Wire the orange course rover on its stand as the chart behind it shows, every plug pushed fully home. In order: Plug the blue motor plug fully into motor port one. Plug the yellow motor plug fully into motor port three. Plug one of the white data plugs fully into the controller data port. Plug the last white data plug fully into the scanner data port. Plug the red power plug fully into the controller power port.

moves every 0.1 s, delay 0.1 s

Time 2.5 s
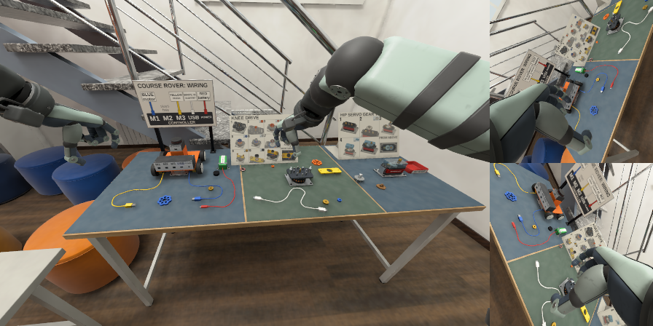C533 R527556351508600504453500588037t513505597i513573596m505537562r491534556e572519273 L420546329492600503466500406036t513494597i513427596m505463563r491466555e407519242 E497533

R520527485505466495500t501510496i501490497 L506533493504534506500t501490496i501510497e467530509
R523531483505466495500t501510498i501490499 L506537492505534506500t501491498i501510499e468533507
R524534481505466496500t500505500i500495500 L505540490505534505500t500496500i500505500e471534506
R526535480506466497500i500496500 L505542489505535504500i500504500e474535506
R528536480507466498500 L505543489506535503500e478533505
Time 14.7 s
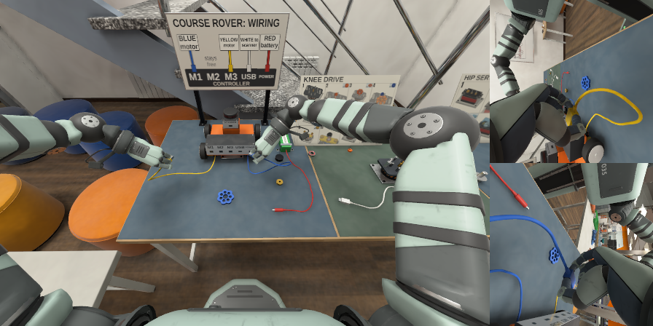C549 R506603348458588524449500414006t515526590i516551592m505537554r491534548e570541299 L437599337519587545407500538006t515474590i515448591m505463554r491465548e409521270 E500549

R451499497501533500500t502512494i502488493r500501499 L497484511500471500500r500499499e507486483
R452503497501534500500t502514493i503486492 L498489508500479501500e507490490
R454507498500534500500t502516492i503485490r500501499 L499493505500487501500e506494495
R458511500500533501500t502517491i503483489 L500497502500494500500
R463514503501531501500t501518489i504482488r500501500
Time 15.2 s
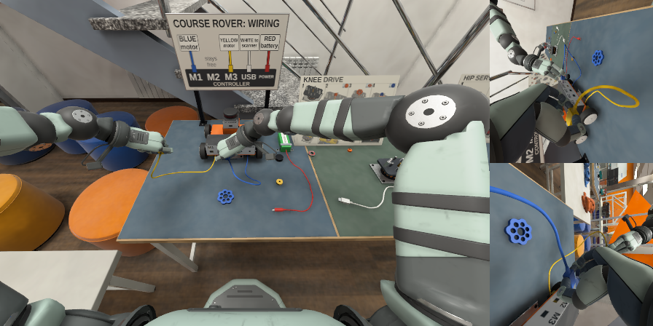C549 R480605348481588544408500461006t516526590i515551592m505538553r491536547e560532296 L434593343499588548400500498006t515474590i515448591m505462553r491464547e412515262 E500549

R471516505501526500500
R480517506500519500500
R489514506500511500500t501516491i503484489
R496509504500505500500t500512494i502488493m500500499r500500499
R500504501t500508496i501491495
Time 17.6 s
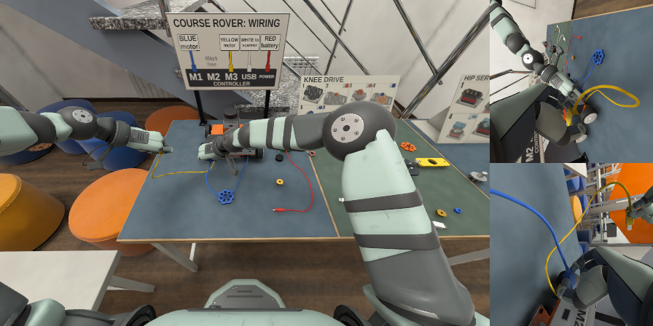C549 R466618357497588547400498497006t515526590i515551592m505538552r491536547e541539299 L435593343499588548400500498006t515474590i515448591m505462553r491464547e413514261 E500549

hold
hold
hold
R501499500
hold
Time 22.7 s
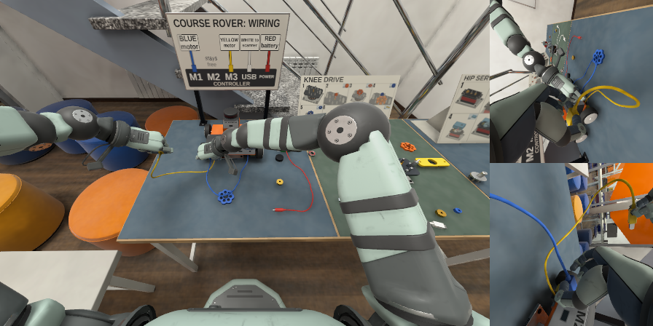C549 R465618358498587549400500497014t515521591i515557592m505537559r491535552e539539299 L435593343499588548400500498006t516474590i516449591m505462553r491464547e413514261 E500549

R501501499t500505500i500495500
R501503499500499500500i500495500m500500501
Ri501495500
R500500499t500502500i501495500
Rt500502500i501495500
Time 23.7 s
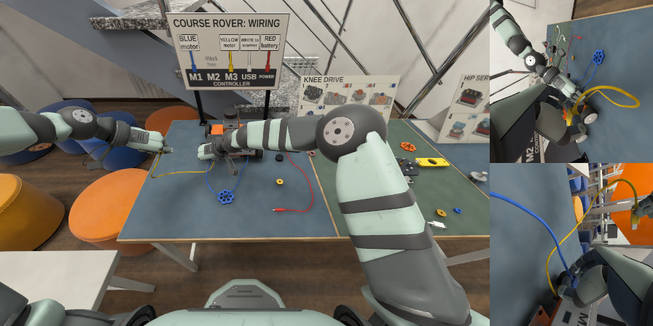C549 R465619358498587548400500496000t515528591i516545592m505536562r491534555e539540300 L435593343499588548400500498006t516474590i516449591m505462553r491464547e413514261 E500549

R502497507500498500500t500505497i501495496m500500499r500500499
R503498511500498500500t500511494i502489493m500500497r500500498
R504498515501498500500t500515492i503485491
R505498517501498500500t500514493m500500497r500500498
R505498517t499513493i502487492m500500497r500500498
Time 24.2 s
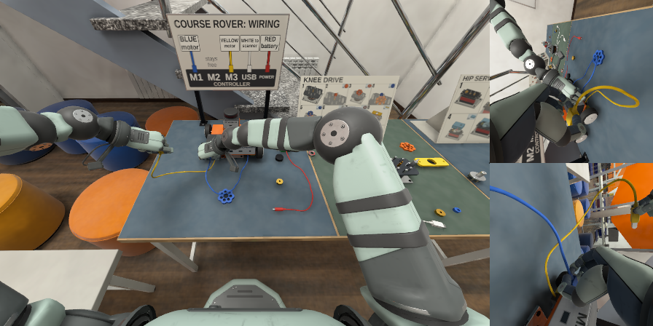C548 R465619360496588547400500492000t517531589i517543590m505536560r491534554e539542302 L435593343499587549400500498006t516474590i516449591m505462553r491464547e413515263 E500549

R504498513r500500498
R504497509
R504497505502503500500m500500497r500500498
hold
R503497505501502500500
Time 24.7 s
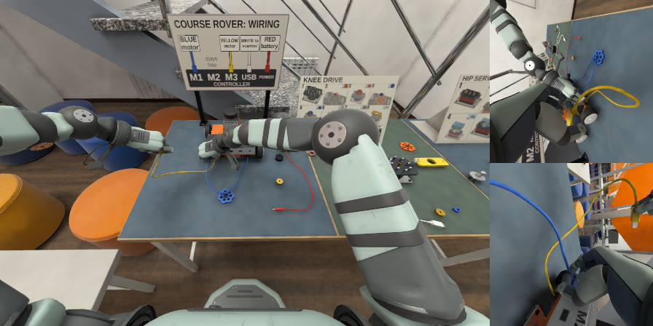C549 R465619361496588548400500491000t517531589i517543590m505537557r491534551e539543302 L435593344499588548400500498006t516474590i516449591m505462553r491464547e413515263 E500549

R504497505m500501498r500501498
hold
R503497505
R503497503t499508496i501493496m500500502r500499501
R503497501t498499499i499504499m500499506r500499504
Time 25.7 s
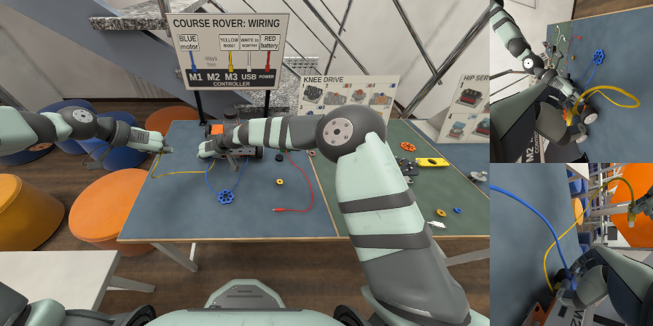C549 R465617360497588548400500494011t514523591i514557592m505536561r491534555e539541300 L435593343499588548400500498006t516474590i516449591m505462553r491464547e413514261 E500549

R501477495500502500500t500501500i500498500e504489495
R502478496t501502500
R502484497500501500500
R501492499
hold
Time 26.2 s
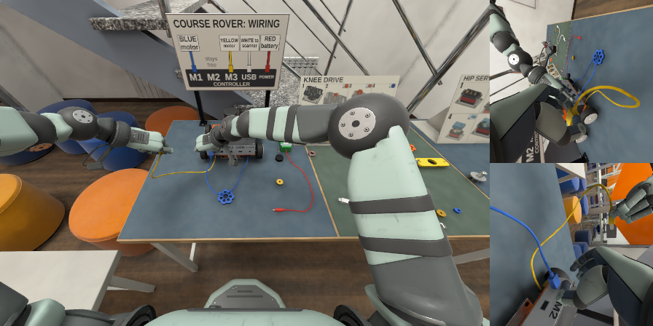C549 R466608358498588548400500497011t514523591i514556592m505536562r491534555e541535297 L435593343499588548400500498006t516474590i516449591m505462553r491464547e412514261 E500549

R501499499
hold
R502498498 Lt499493498
R505494496
R510489493
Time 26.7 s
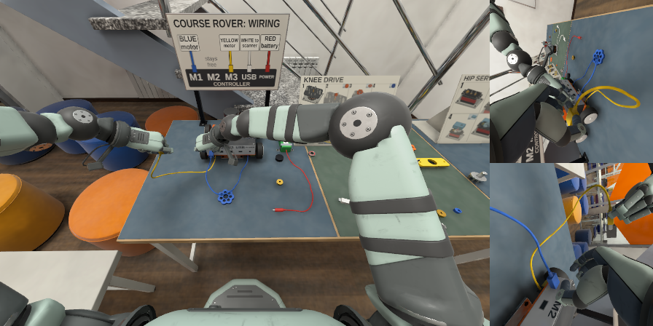C549 R466608358499588548400500497011t514523591i514556592m505536562r491534555e541534297 L435593343499588548400500498006t515474590i516449591m505462553r491464547e413514261 E500549

R521483489
R532479486500502500500
R542481485500506500500
R547485486500511500500
R549488488500518500500 L502499499
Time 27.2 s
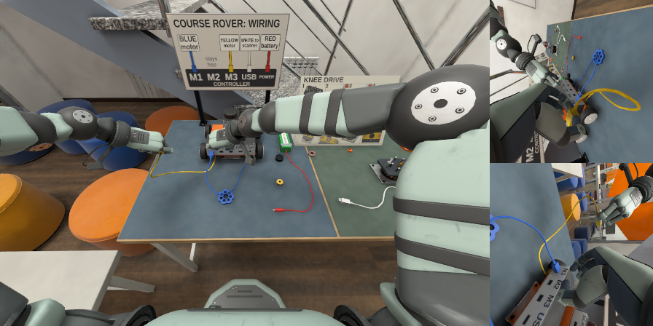C549 R482599352502587549400500503011t514523591i514556592m505536562r491534555e553525290 L435593343499588548400500498006t514474590i516449591m505462553r491464547e412514261 E500549

R549491490500524500500e524484478 L504500499
R549493491500527500500 L512502499t501492497i501508496
R549494492500529500500 L523503500
R550494492500530500500 L536505500
R551495493500530500500 L545508501
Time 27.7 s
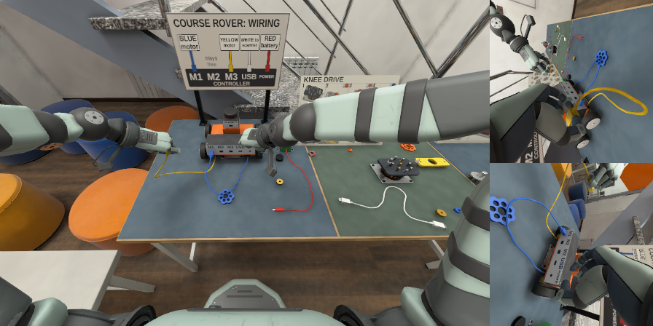C549 R509594348524587543413500549011t514523591i514556592m505536562r491534555e565515278 L442594343499588548400500498006t515474590i516449591m505462553r491464547e415514263 E500549

R550497494499531500500 L550510502
R548498495499533500500 L551511503
R543498496500534500500 L549513504
R537498496500534500500 L547515505
R528499497500533500500 L545518507
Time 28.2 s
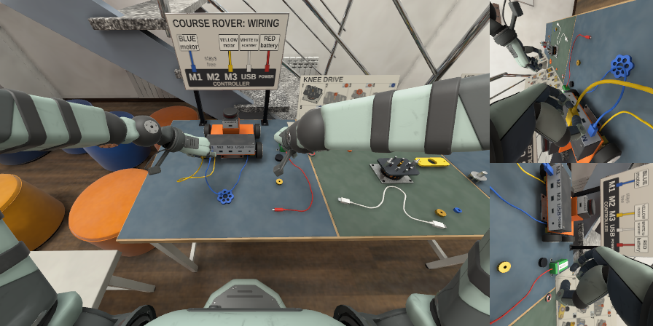C549 R535593345543588521457500590011t514523591i514556592m505536562r491534555e562509270 L468601345499588548400500498006t515474590i516449591m505462553r491464547e428513271 E500549

R520499499500530500500 L543521509501499500500
R512500499500523500500 L535522511
R506500499500515500500 L525521511
R502499499500507500500 L514516508
L507509504
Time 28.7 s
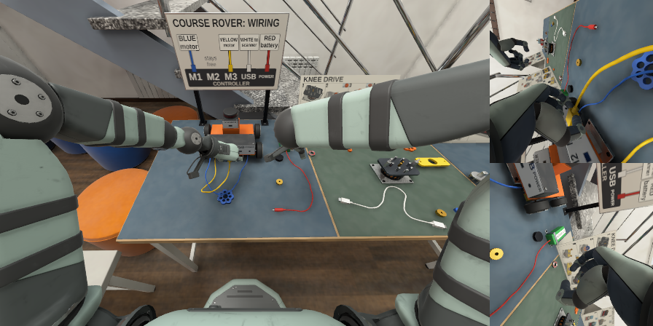C549 R544593344548588501499500600011t514523591i514556592m505536562r491534555e550510271 L487613351498588548400500497006t515474590i516449591m505462553r491464547e441519283 E500549

L502503501
hold
L500500499
hold
hold
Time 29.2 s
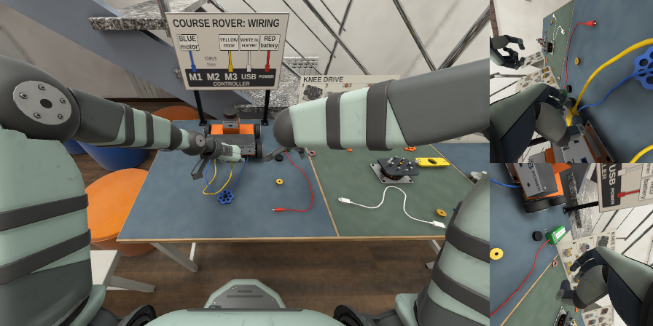C549 R544593344548588500500500600011t514523591i514556592m505536562r491534555e550510272 L488614352498587549400500497006t515474590i516449591m505462553r491464547e443521286 E500549

L500499499
L499498499
hold
R499500499 L499499499
hold
hold
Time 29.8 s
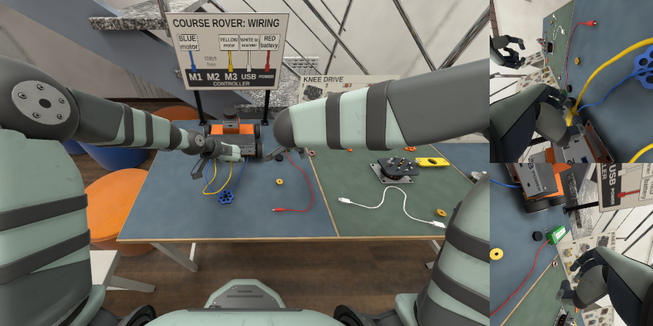C549 R543593344548588500500500600011t514523591i514556592m505536562r491534555e550510272 L488614352498587549400500497006t515474590i516449591m505462553r491464547e442521286 E500549

hold
L499502501
L498504503499501501500
L496506507
L496507509499500500500
L496506509499500500500
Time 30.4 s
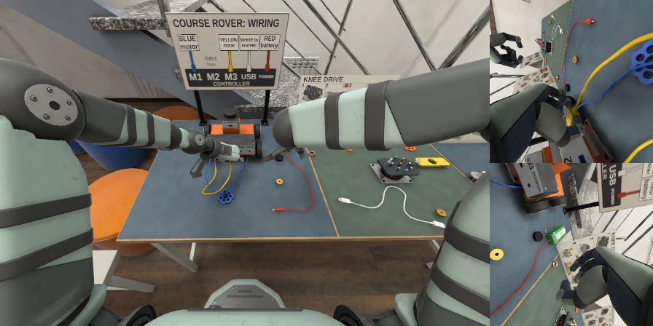C549 R543593344548588500500500600011t514523591i514556592m505536562r491534555e549510272 L487616354498588548400499498006t515474590i516449591m505462553r491464547e442523288 E500549

L497504508
L499502506
R501499498 L500500503
L501499501
hold
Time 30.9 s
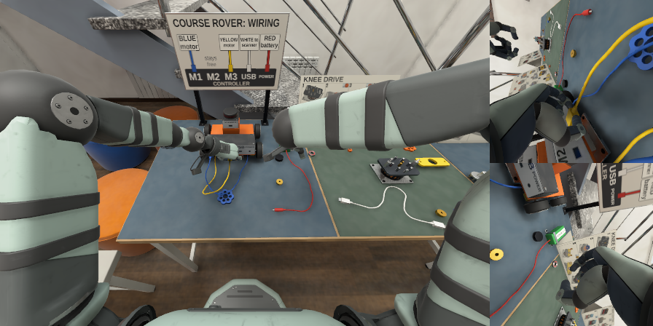C549 R543593344548588500500500600011t514523591i514556592m505536562r491534555e550510272 L485618358498588547400499498006t515474590i516449591m505462553r491464547e442526291 E500549

hold
hold
L500499499500500499500
L499499500
L499499501500500499500
L500499502
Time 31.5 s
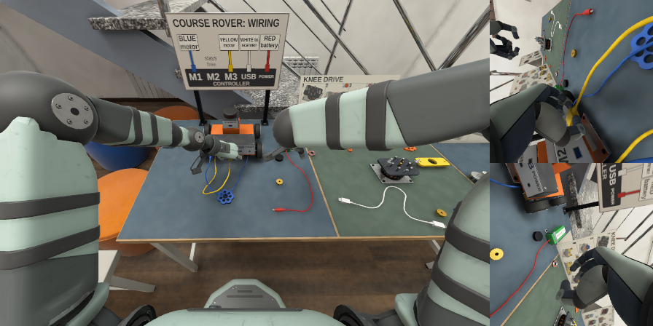C549 R543593344548588500500500600011t514523591i514556592m505536562r491534555e550510272 L485618359499588547400500498006t515474590i516449591m505462553r491464547e441527291 E500549

L500499503500501500500
L500500503
L500500503500501500500
hold
L500499501500501500500t501490496i501509495
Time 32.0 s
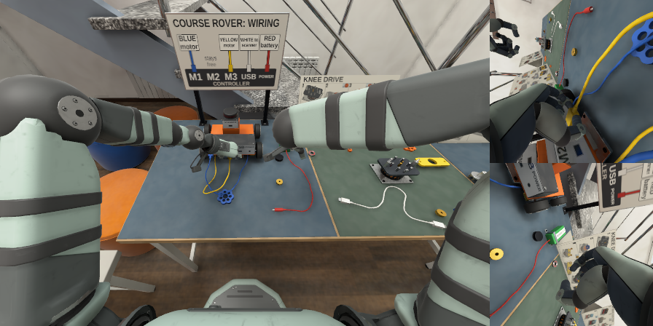C549 R543593344548588500500500600011t514523591i514556592m505536562r491534555e550510272 L485619360500589546400500499006t515474590i516449591m505462553r491464547e441528292 E500549

Lt501488495i502511494
Lt501486493i502513492
Lt501484492i502514491
Lt501486493i500513492
L501499499t501484492i498514491
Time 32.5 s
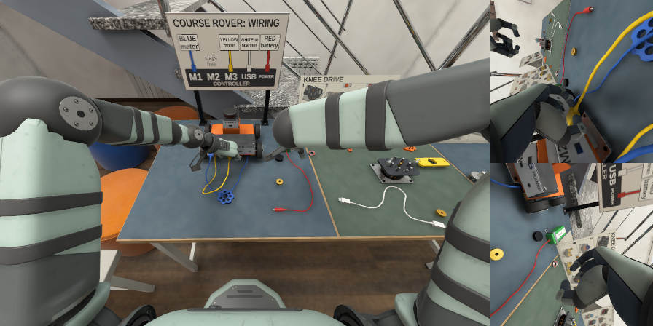C549 R543593344548588500500500600011t514523591i514556592m505536562r491534555e550510272 L485619361500589546400500500006t516474591i520449591m505462553r491464547e441529292 E500549

Lt502483491i501516490
Lt502482490i504517489
hold
L499499500501500500500t502478486i505520486
Lt502477485i505521485
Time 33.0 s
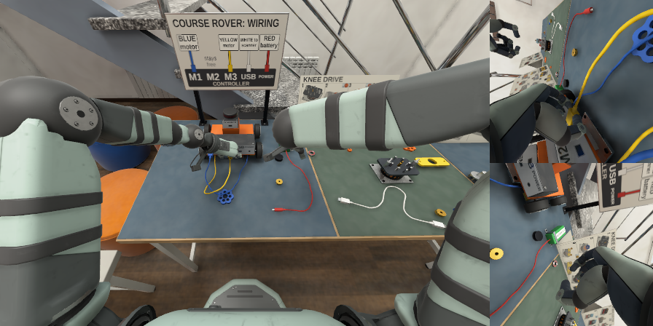C549 R543593344548588500500500600011t514523591i514556592m505536562r491534555e549510272 L485618361501589546400500500006t516474591i515449591m505462553r491464547e441529292 E500549

L499499502501501500500t502475484i505522484
L499499506501502500500
L499499509501504500500
L498499511501505500500
L498500511501504500500
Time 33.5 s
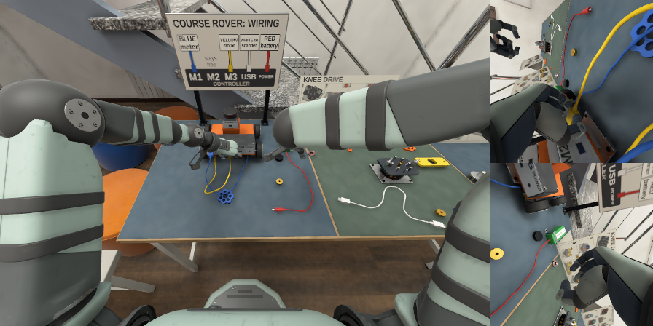C549 R543593344548588501500500600011t514523591i514556592m505536562r491534555e550510272 L485618363502588547400500504005t517473591i515449592m505462553r491464547e440530294 E500549

L499501508
L499499503
L500499500500498500500
L500499499
hold
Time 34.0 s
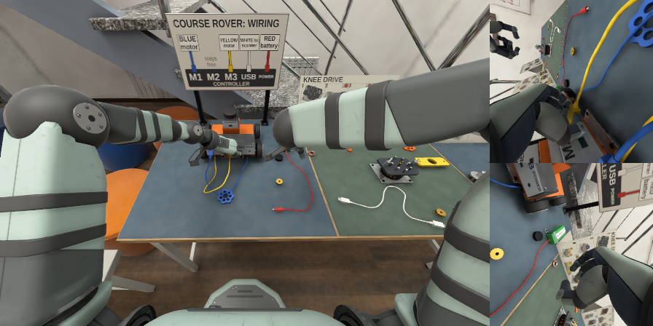C549 R543593344548588500500500600011t514523591i514556592m505536562r491534555e550510272 L485618365504588548400500507005t517473591i515449592m505462553r491464547e440532295 E500549

L500499499500499500500
hold
hold
L500499500501500500500
L500499499504500500500
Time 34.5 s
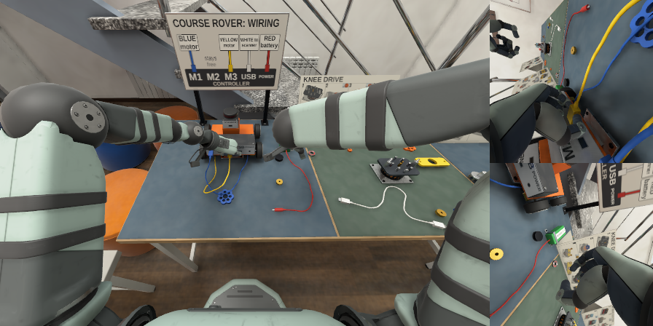C549 R543593344548588500500500600011t514523591i514556592m505536562r491534555e550510272 L485618364503588548400500506005t516473591i515449592m505462553r491464547e440531294 E500549

L500499499507500500500
L500499499509500500500
L500499500510500500500
L500499500510500500500t501478485i505521484m500500499
L500499502508500500500t501477484i505522483
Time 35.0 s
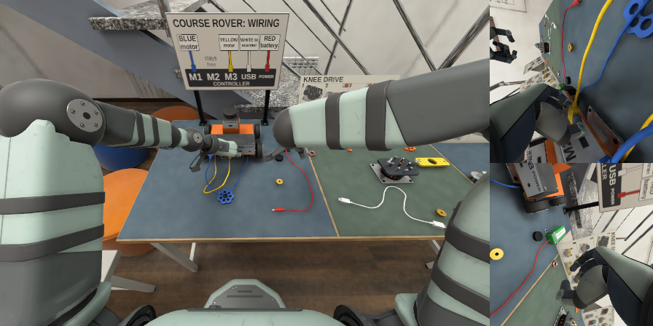C549 R543593344548588500500500600011t514523591i514556592m505536562r491534555e550510272 L485618365503580560400499506005t517473591i515448592m505462553r491464547e441530293 E500549

L500499504505502500500
L500499506503502500500
L500499506502501499500
L500499505
L500499504501499500500
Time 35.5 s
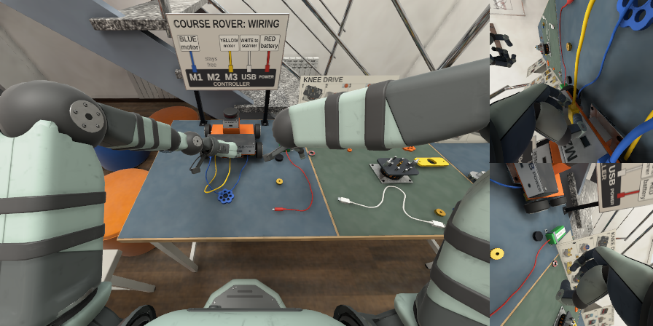C549 R543593345548588501500500600011t514523591i514556592m505536562r491534555e550510273 L485618366505575566400499508005t517473591i515448592m505462552r491464547e441530295 E500549

L500499503
hold
hold
L501499501t499482490i504518489
L502499500t499494498i501506498
Lt500501500i501500500
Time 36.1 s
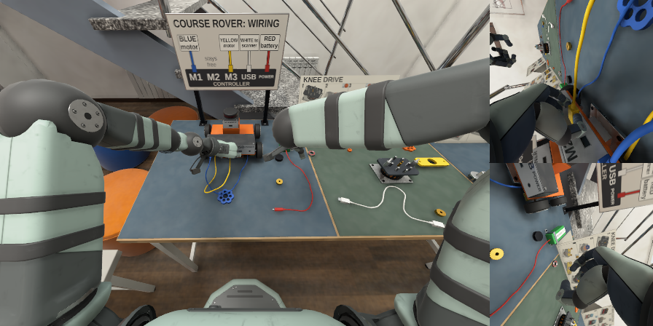C549 R543593344548588500500500600011t514523591i514556592m505536562r491534555e550510272 L485618365504575566400498507005t517473591i515449592m505462552r491464547e441530294 E500549

L501498500i500499500
L501497499t500501500
L500494497t500501500i500499500
L498487493t500503500i500496500
L494480488t498505500i499494500m500501503r500501503
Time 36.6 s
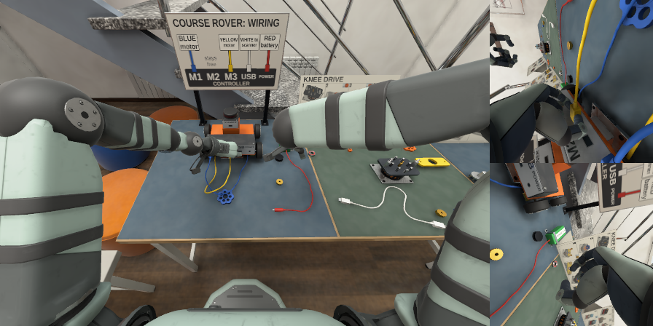C549 R543593344548588500500500600011t514523591i514556592m505536562r491534555e550510271 L485617365504575566400499507008t518475591i515447592m505462552r491464547e441529292 E500549

L485474483499499500500t498503499i499496499m500501506r500501504
L476472480499497500500t497501499m500502506r500501504
L467474479498492499500m500500505r500501505e480478472
L460478480497486499500m500500504e481479469
L457481482496479500500m500499503r500501503e488479467
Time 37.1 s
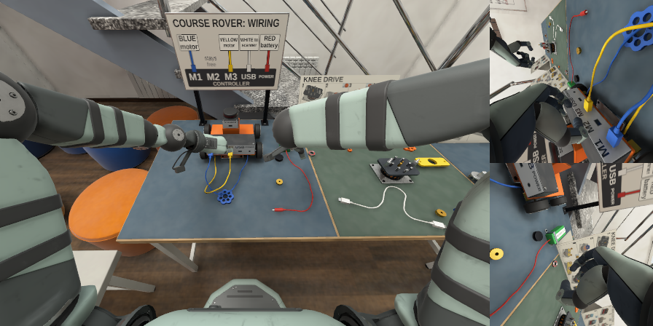C549 R543593344548588500500500600011t514523591i514556592m505536562r491534555e550510272 L475604356500576565400499501013t515479590i514442591m505464559r491466552e434517280 E500549

L456484483495473499500m500499502e496480466
L456486483495470498500r500500501
L456487485495469498500m500500501
L457489487495468497500
L460492489495467497500
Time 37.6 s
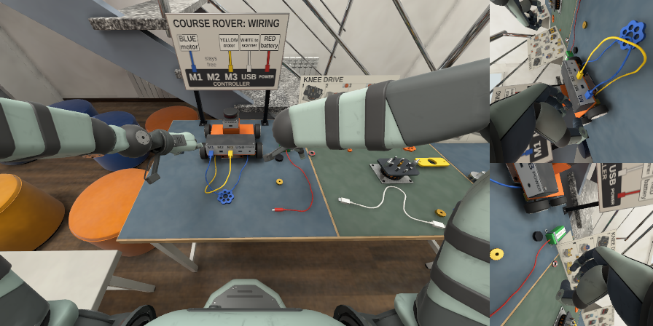C549 R543593344548588500500500600011t514523591i514556592m505536562r491534555e550510272 L450596347473582551411500454013t514479590i514442591m505463562r491466555e432507262 E500549

L468493492496467496500
L478494494497469496500
L488496496497477497500
L494498498498485498500
hold
